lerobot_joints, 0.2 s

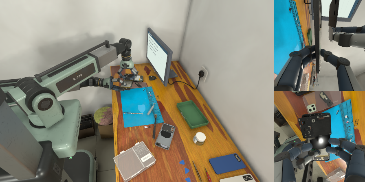R joints 49 93 111 -4 -95 62, 380 -577 151, -8 -2 -100, -35 -93 5, 35, tips 0 -25 129, 12 30 131, -12 23 129. L joints -52 69 243 103 -60 65, 343 -549 126, -34 -94 0, 0 0 100, 1, tips 0 9 144, 12 -10 146, -12 -9 146. Torso joints 610. Camera -467 -507 796, 74 -11 -67, -15 -99 0
{"right_j1.pos": 48.8, "right_j2.pos": 92.7, "right_j3.pos": 111.2, "right_j4.pos": -4.3, "right_j5.pos": -94.5, "right_j6.pos": 61.7, "right_grip.pos": 27, "right_thumb_x.pos": 0.0, "right_thumb_y.pos": -25.4, "right_thumb_z.pos": 129.3, "right_index_x.pos": 11.5, "right_index_y.pos": 29.6, "right_index_z.pos": 131.1, "right_middle_x.pos": -11.5, "right_middle_y.pos": 22.8, "right_middle_z.pos": 129.4, "left_j1.pos": -52.4, "left_j2.pos": 68.5, "left_j3.pos": 242.7, "left_j4.pos": 103.0, "left_j5.pos": -60.0, "left_j6.pos": 65.2, "left_grip.pos": 0, "left_thumb_x.pos": 0.0, "left_thumb_y.pos": 8.5, "left_thumb_z.pos": 144.1, "left_index_x.pos": 11.5, "left_index_y.pos": -9.8, "left_index_z.pos": 146.3, "left_middle_x.pos": -11.5, "left_middle_y.pos": -8.5, "left_middle_z.pos": 146.2, "t1.pos": 609.9}

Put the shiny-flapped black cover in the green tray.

{"right_j1.pos": 52.0, "right_j2.pos": 94.3, "right_j3.pos": 105.3, "right_j4.pos": -0.8, "right_j5.pos": -93.6, "right_j6.pos": 60.8, "right_grip.pos": 15, "right_thumb_x.pos": 0.0, "right_thumb_y.pos": -22.1, "right_thumb_z.pos": 127.6, "right_index_x.pos": 11.5, "right_index_y.pos": 22.7, "right_index_z.pos": 129.0, "right_middle_x.pos": -11.5, "right_middle_y.pos": 22.4, "right_middle_z.pos": 129.7, "left_j1.pos": -52.4, "left_j2.pos": 68.5, "left_j3.pos": 242.6, "left_j4.pos": 103.0, "left_j5.pos": -60.0, "left_j6.pos": 65.2, "left_grip.pos": 0, "left_thumb_x.pos": 0.0, "left_thumb_y.pos": -22.7, "left_thumb_z.pos": 123.5, "left_index_x.pos": 11.5, "left_index_y.pos": 21.7, "left_index_z.pos": 126.6, "left_middle_x.pos": -11.5, "left_middle_y.pos": 19.5, "left_middle_z.pos": 129.6, "t1.pos": 609.9}
